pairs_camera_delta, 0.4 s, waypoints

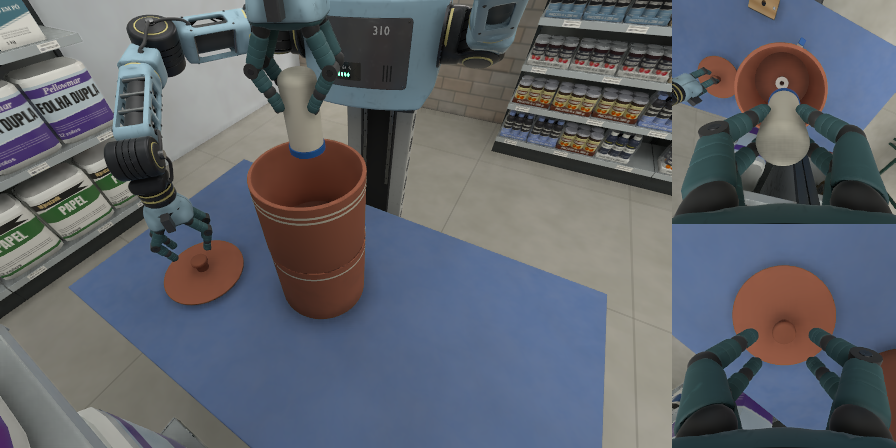R -319 45 663, 5 69 72, 92 -32 25, 52, tips 19 -34 131, 19 34 131, -19 34 131, -19 -34 131. L -46 -164 389, 5 69 72, 98 10 -16, 24, tips 19 19 130, 19 -21 131, -19 -23 131, -19 21 131. Base. Camera 596, -5 -69 -72

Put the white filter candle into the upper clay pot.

R: position x=+0 y=+0 z=+0 rotation rx=+0.0 ry=+0.0 rz=+0.0 grip=+1 thumb thumb_x=+0 thumb_y=+0 thumb_z=+1 index index_x=+0 index_y=+0 index_z=+0 middle middle_x=+0 middle_y=+0 middle_z=+0 ring ring_x=+0 ring_y=+0 ring_z=+0 | L: position x=+0 y=+66 z=+72 rotation rx=-0.9 ry=-5.1 rz=-3.3 grip=-15 thumb thumb_x=-1 thumb_y=-29 thumb_z=-14 index index_x=+2 index_y=+45 index_z=-30 middle middle_x=+2 middle_y=+46 middle_z=-30 ring ring_x=+2 ring_y=-44 ring_z=-29 | base forward=+0 left=+0 turn_left=+0.0
